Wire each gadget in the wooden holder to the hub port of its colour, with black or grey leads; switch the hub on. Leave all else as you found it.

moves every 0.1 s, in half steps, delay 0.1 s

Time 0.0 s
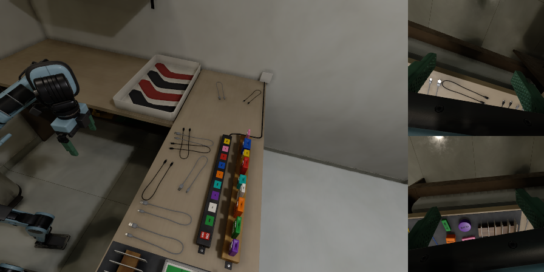C547 R384634260500600501511499599110e343605200 L405639357500600500511500599110e358611412

hold
R500496500e506506501 L500496500e504506500
R497484501e517512502 L498484499e514512498
R497470501e521508504 L498470499e518508496
R500458500e518496509 L498458499e513492493
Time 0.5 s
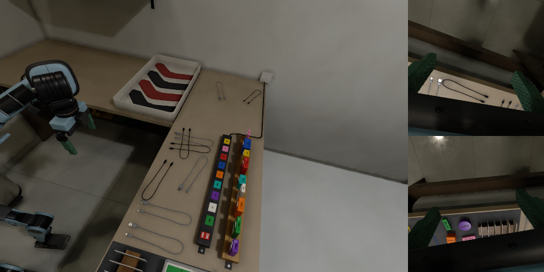C547 R384630260501600501511499599110e346607200 L405635357500600500511500599110e361612411

R500450500e514486512 L500450500e506476492
R500446500499500497500e505470512 L500446500e499462493
R500452500e496460507 L500452500e496456496
R500456500500500500500e494458504 L500456500501500498500e495456497
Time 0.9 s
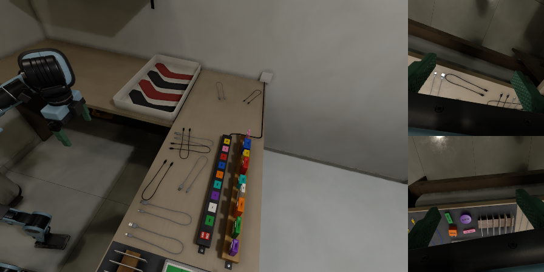C547 R384619260502600500511499599110e347601202 L405623357500600500511500599110e361604409

R500458500e494458504 L500460500e495458497
R500460500e494458504 L500460500e495460497
R500460500e494460504 L500458500e496460496
R500464500e496462503 L500462500e496462498
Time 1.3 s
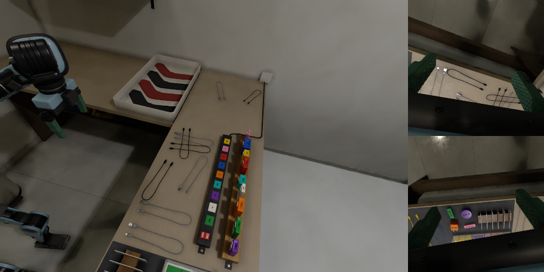C547 R384609260501600501511499599110e346592203 L405614357501600500511499599110e360595408

R502460501e496460504 L500462500e496460498
R502462501e496458504 L502462501e495458497
R502472501e496466500 L502472501499500502500e496464498
Re496480498 L503488499e500480500
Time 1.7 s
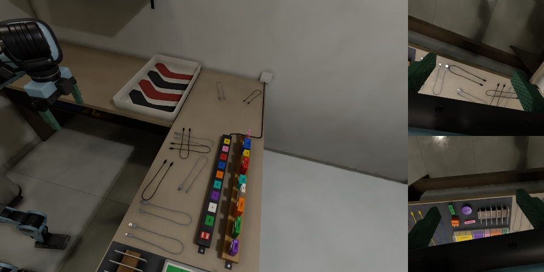C547 R384602260501600500511499599110e345583204 L405606357500600500511500599110e359587408

R503498499501500503500 L503500499
R501502498
hold
hold
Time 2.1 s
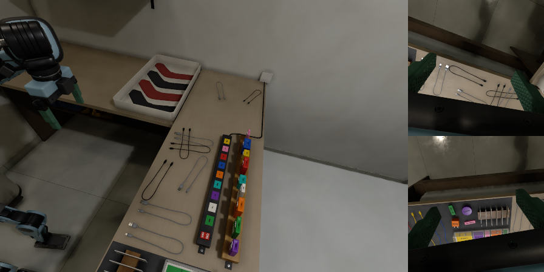C547 R384602260500600501511499599110e345583204 L405607357500600500511500599110e359586408

hold
B501501500
B504504499
B509508498
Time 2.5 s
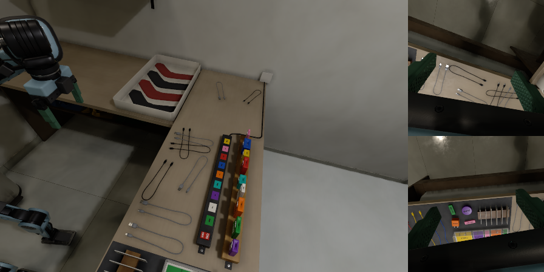C547 R385601260500600501511499599110e346582204 L405606357500600500512500599110e360586409

B515512497
B519516496
B523520495
B527524494
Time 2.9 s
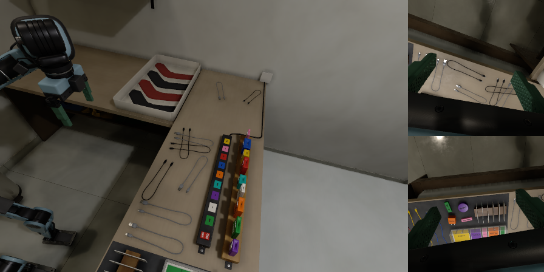C547 R393602265500600501512499599110e353582209 L415606362500600500513500599110e370586413

B531527493
B535530493
B537532492
B539534491
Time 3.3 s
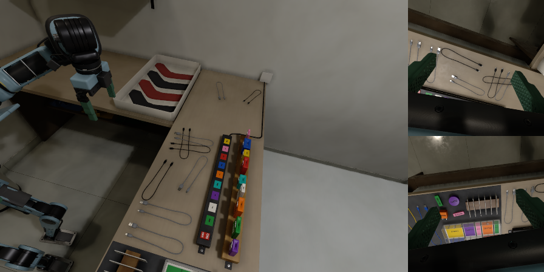C547 R408601273500600501514499599110e367582218 L433606370500600500515500599110e389586422

B541535491
B542536491
B543537491
B543537491
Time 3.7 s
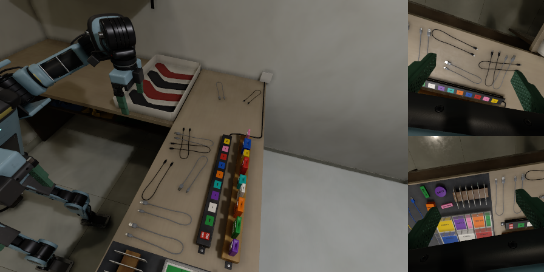C547 R428601283500600501517499599110e385582229 L455606379500600500518500598110e412586432

B542536491
B542536491
B540534491
B538532492
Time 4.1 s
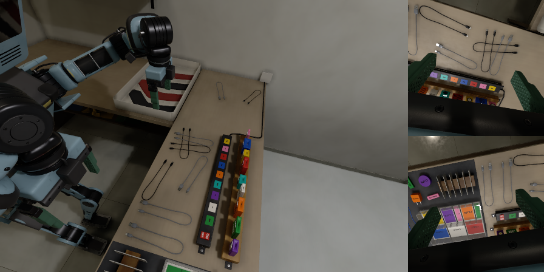C547 R447601292500600501520499598110e403582240 L477606387500600500520500598110e436586442

B535530493
B532528493
B528525493
B525522495
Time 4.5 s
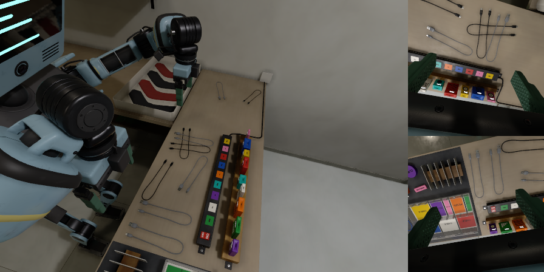C547 R463602299500600501522499598110e417582248 L495606394500600500523500597110e455586449

B521518496
B516514496
B511510497
B507506499
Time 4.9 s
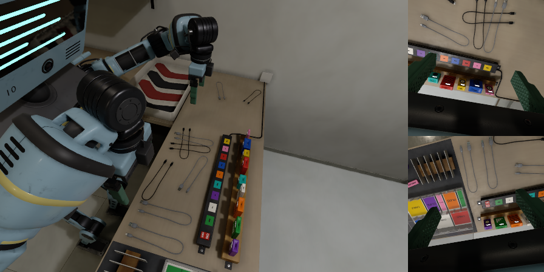C547 R471602303500600501523499597110e425582252 L504606397500600500524500597110e464586453

hold
hold
hold
hold
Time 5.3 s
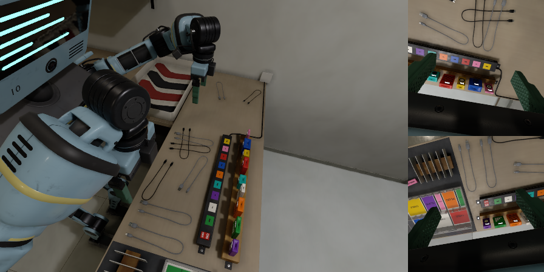C547 R471601303500600501523499597110e425582252 L504606397500600500524500597110e465586453

hold
hold
hold
L498500495497500501500
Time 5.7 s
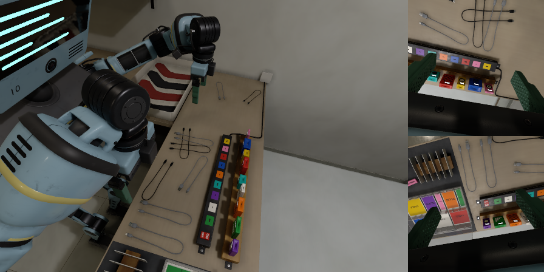C547 R471601303500600501523499597110e426582252 L504606397500600500524500597110e465586453

L498502490495502502500
L496504485490502502500
L494506477487504503500e497500505
L492506471485504504500e497500505
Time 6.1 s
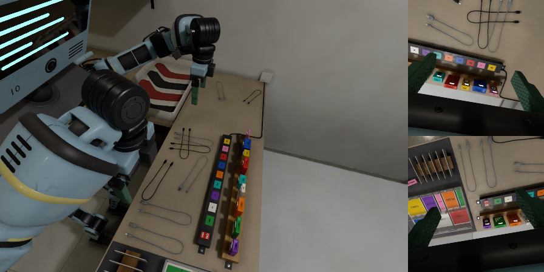C547 R472601303500600501523499597110e426582252 L504607393499600493525507596110e465587453

L490504466479504505500e499504506
L488504461474504507500e500510509
L487502455471504508500e498504508
L483498449470504510500e498508508
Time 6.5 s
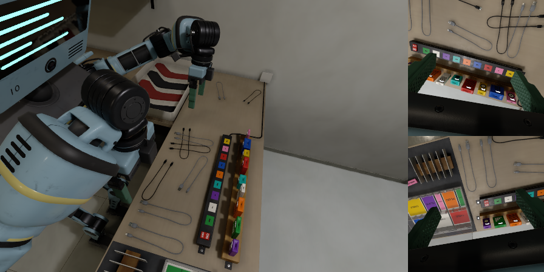C547 R472602303500600501523499597110e426582252 L501608385493597476528525593110e465588455

L480492445466502510500e501510507
L480488443463500511500e499510511
L478482442462500514500e496508513
L478476442458498517500e498512513
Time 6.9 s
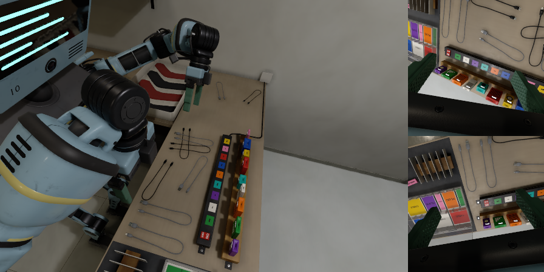C547 R471601303500600501523499597110e426582252 L496605372485586451525551582110e465590457

L479468440455494518500e497512514
L480458441453492521500e497514514
L485450445453490523500e498514513
L491444451452488525500e498514513
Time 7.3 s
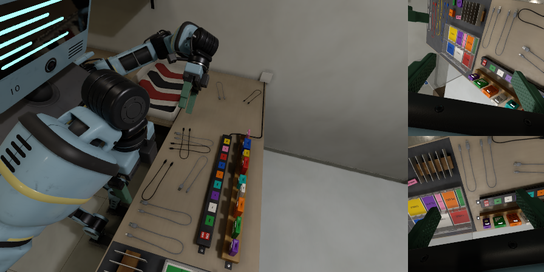C547 R471601303500600501523499597110e426582252 L492597359477561424511579560110e464592459

L497436456450484529500e494510517
L507432463450480533500e493512519
L517430471453476535500e497518514
L529432479454474537500e498518513
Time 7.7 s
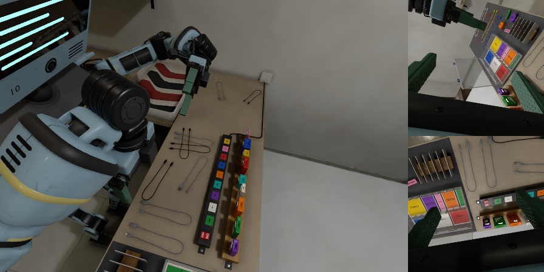C547 R471601303500600501523499597110e426582252 L493582351480524405484595527110e464595462

L538436488457472541500e495514515
L547446495461468543500e496512512
L552456499463468546500e497512510
L556472504469468549500e497512510
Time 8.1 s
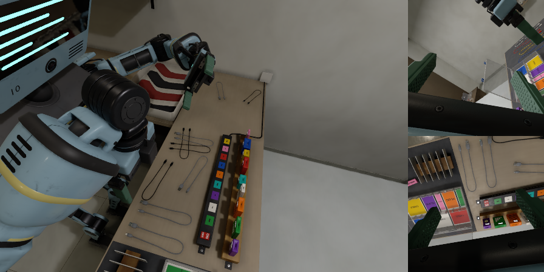C547 R471601303500600501523499597110e426582252 L503570349500490401451587491110e463598465

L562488506472466551500e495506511
L561504508478466552500
L556522508485466553500
L550536507488468555500
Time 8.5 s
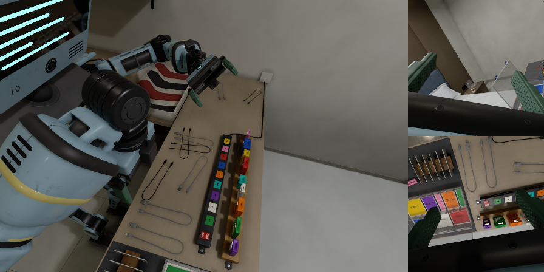C547 R471601303500600501523499597110e426582252 L516570350531480407428558463110e462599466

L543554508493468555500e503508499
L534570508497468555500e502508501
L524586510502470555500e500502500
L516592517504470554500e499502502
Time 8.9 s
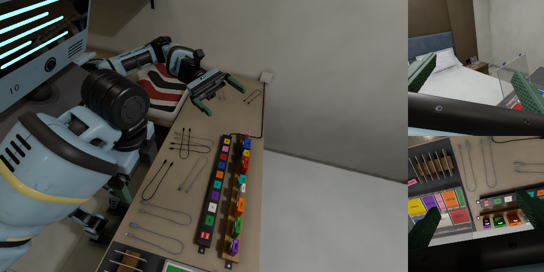C547 R472602303500600501523499597110e426582252 L524585352557495418421525443110e462600467

L508598524509470554500e499502502
L501602530513472554500e498500504
L491610536515472555500e498502504
L479610541517474551500e497506505
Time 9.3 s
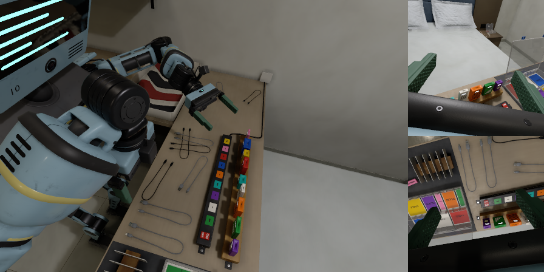C547 R471601303500600501523499597110e426582252 L524607358569528433431499428110e462601467

L471604544520476548500e498504504
L461596546521478547500e497502505
L454590546521480542500e497504505
L451584549522482540500e497506505
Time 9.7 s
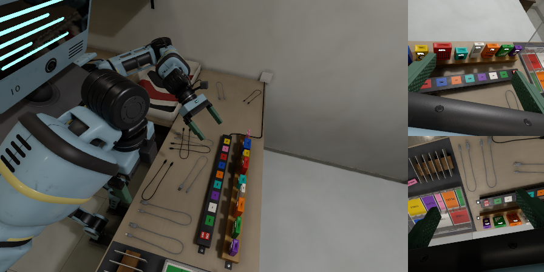C547 R471601303500600501523499597110e426582252 L516629368563560451446489416110e461602469

L447574547523484539500
L446564545523486534500
L446554545522488531500
L450544542521490529500
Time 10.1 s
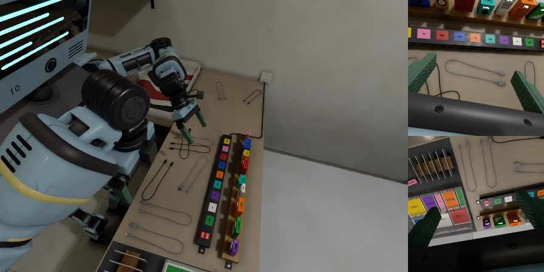C547 R471601303500600501523499597110e426582252 L504644378549582469459491409110e460603470

L452538538520492523500
L457532532517494520500
L463524529515496519500
L470518525512496515500
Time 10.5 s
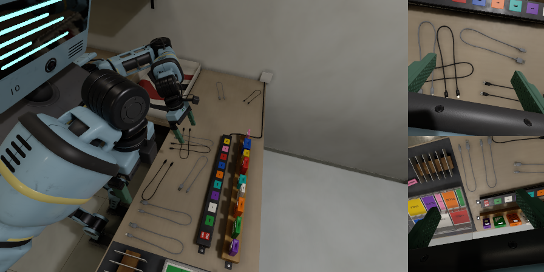C547 R471601303500600501523499597110e426582252 L495651386536592483464496407110e460603470

L476514521510496512500
L483510516507498508500
L489504508504500504500
L496502503504500502500
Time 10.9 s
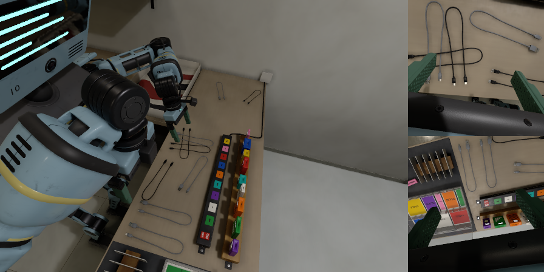C547 R471601303500600501523499597110e426582252 L490653389530595489466500406110e460603471

hold
hold
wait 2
R499500502502500501500
R499502506504498500500
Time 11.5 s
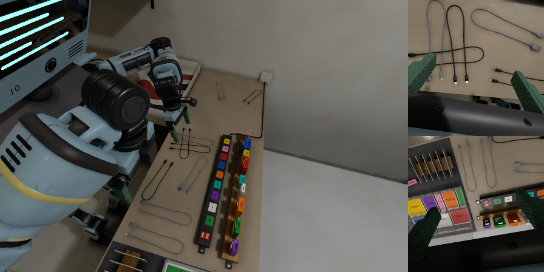C547 R471601303500600501523499597110e426582252 L490653389530595490466500406110e460603470

R500504513506498501500
R498506521511498501500e500500500
R497508528514496503500e497502496
R495508531519496503500e500504496
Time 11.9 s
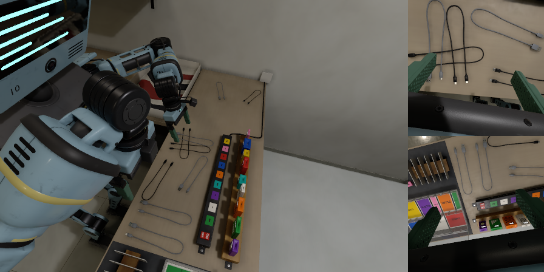C547 R471602307499600507522493597110e426583252 L491653389530595490466500406110e460603470

R495506540523496503500e500506496 Le502506501
R494506544527496505500e500506496
R493504550529496505500e500508496
R490500555532496507500e500506496
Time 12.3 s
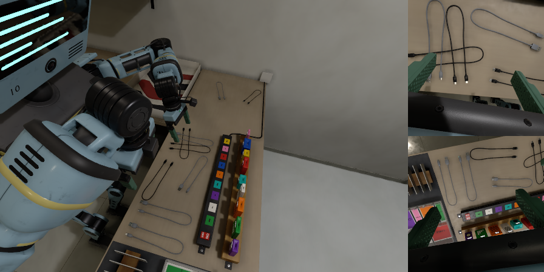C547 R470604316496597525519476595110e426584251 L491653389530595489466500406110e460604470

R488496559536498509500e499510493
R486490563540500509500e500512491
R487484565542500510500e500514491
R487476565545502514500e499510493
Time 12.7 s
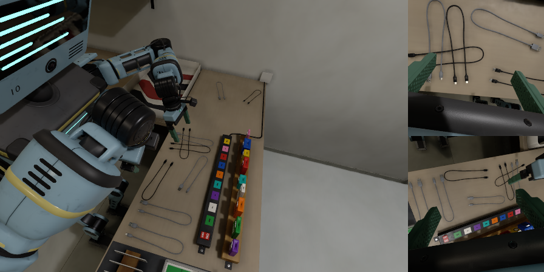C547 R467602329489586551520452585110e426587249 L491653389530595489466500406110e460604470

R490470564546506516500e498516490
R494460562547510517500e498516490
R498454557551512519500e496512489
R503446551552516522500e496516487
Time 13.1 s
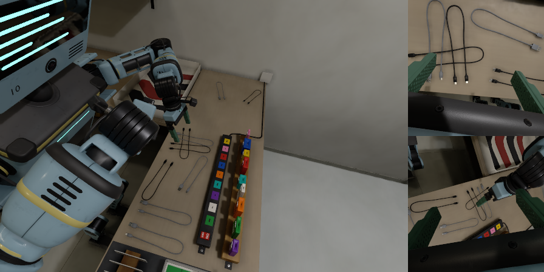C547 R465595343483561578531429563110e425589247 L491653389530595490466500406110e460604470

R512442544550520525500e497518487
R521440538550522530500e498516490
R533438528551526532500e498518490 L500500500
R546444514547530535500e496522487
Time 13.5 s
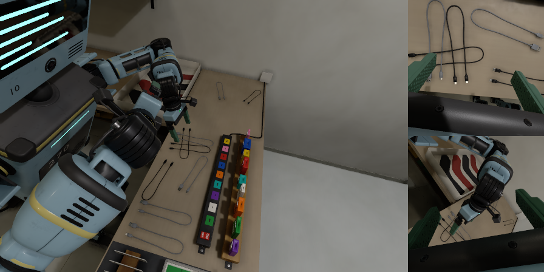C547 R468582352488524596554420526110e425593245 L491653389530595490466500406110e460604470

R559450503546534539500e496516489
R569458492544538542500e495514488
R577474480540540545500e496518489
R584490471537540547500e496520489
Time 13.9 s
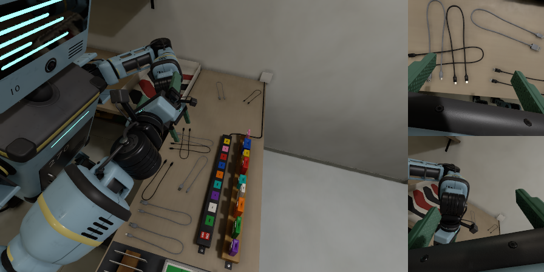C547 R482571352513490599578439484110e424596243 L490653389530595490466500406110e460604470

R589510462533542550500e496522489
R590530455527544554500e496522489
R589554448522544558500e494518490
R580570444520544559500e496518491
